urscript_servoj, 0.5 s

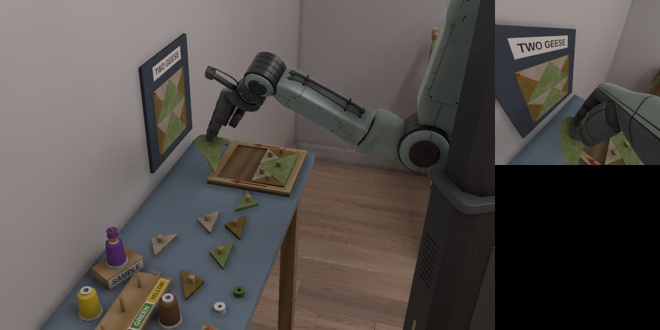R joints -64 1 114 -30 -82 84, 392 428 997, 10 47 -87, 97 -25 -3, 0, tips 19 43 149, 22 70 151, 8 53 83, -13 50 74. Torso joints 772. Base. Camera -757 566 1603, 84 -16 -52, -19 -98 -1
servoj([-1.1095, 0.0233, 1.9871, -0.5200, -1.4238, 1.4616])
rq_move(255)
set_thumb([0.019, 0.043, 0.149])
set_index([0.022, 0.070, 0.151])
set_middle([0.008, 0.053, 0.083])
set_ring([-0.013, 0.050, 0.074])
set_torso([0.772])
set_base([0.000, 0.000, 0.0000])

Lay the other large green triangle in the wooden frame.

servoj([-1.0046, -0.0203, 2.0354, -0.4650, -1.3849, 1.3788])
set_thumb([0.020, 0.048, 0.148])
set_index([0.022, 0.066, 0.149])
set_middle([0.008, 0.052, 0.084])
set_ring([-0.013, 0.049, 0.075])
set_base([0.000, 0.000, 0.0001])
